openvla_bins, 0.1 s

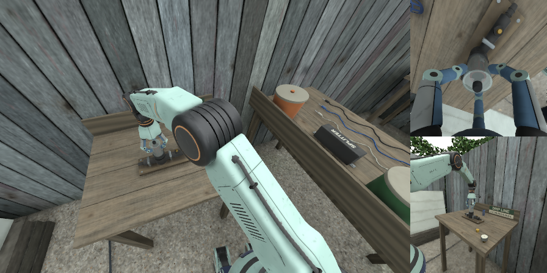R -233 42 694, -1 66 75, 40 69 -60, 44, tips 0 -31 146, 25 14 146, -27 16 146. Base. Camera 700, 0 -66 -76

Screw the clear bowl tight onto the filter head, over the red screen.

128 128 128 128 156 160 53 128 128 128 128 129 128 128 128 128 128 128 128
